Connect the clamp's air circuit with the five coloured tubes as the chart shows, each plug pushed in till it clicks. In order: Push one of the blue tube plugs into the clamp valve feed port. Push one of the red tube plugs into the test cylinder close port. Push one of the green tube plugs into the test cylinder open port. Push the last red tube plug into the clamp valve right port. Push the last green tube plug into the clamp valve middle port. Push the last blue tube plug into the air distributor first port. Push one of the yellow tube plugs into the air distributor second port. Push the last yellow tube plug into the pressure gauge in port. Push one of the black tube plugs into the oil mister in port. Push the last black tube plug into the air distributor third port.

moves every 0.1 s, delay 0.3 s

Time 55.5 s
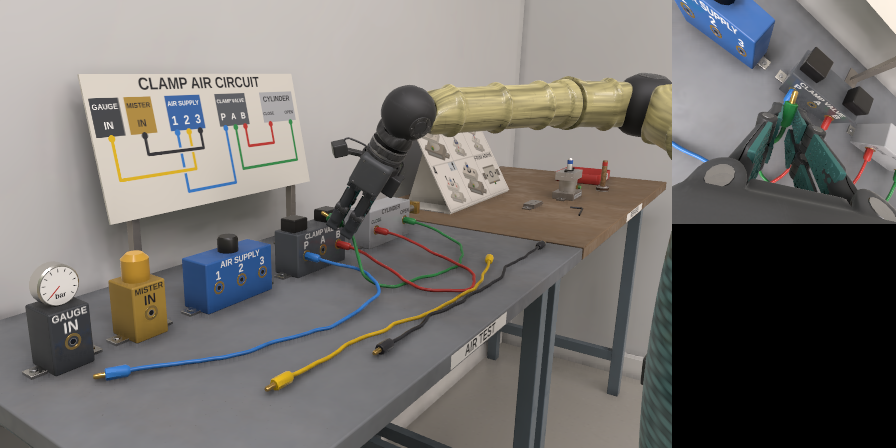C514 R507565510460587531541487590014e643515529

R500524508495508500500
R498517503
R498508501499502500500
R500503500
hold
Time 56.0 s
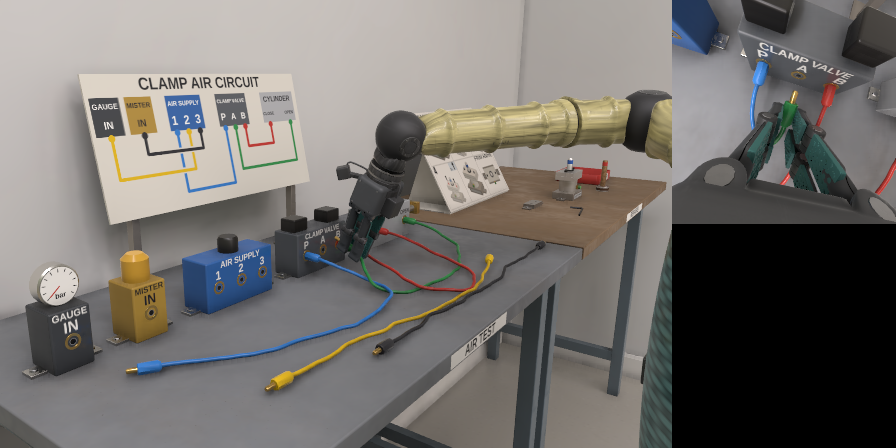C514 R509579518468591525560499580014e644521530

hold
hold
R499500501499500498500
R498500502496500495500
R496501503492500490500
R495502503490500486500
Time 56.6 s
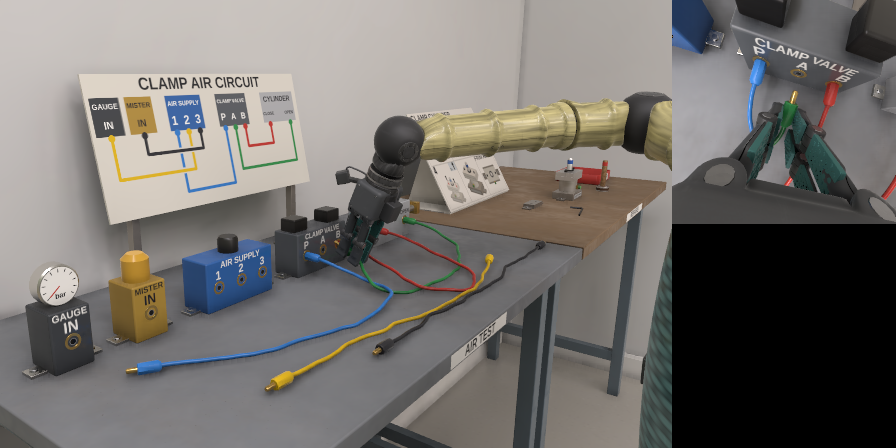C514 R509580518468592524560500580014e643521530

R494502504488500484500e468499499
R494501504488499484500
R494501505491499487500
R493501505495500492500
R492500505
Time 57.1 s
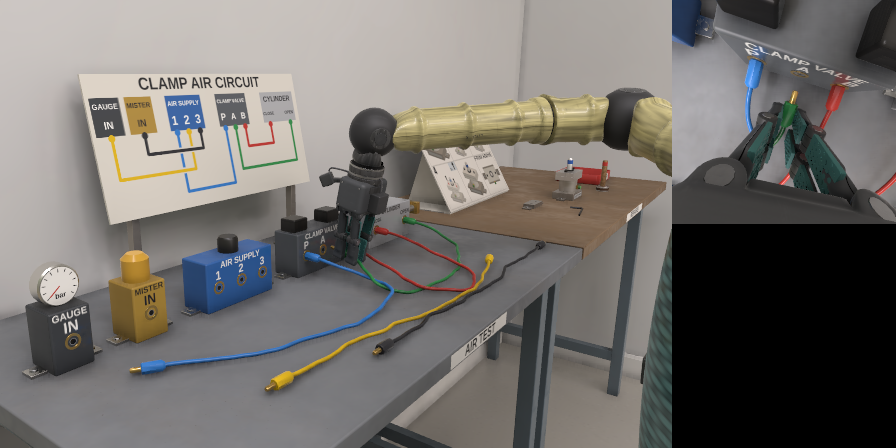C514 R507581520489599507560501580014e630520530

R491499506500500499500
R491499507
R490499507
R489500508
R490501508
